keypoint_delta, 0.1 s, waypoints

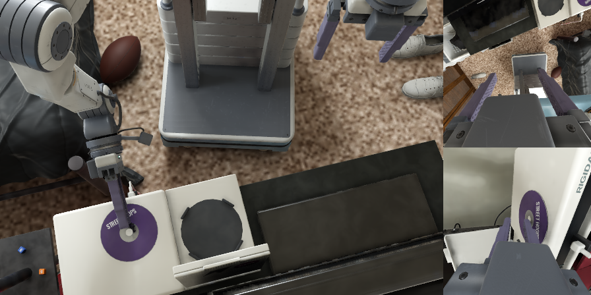R -187 903 117, 23 34 -91, -8 94 33, 24. L 186 550 304, 0 100 0, -100 0 4, 80. Camera 1025, 1 96 29, 100 -1 0

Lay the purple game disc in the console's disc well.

R500509500 L500500500
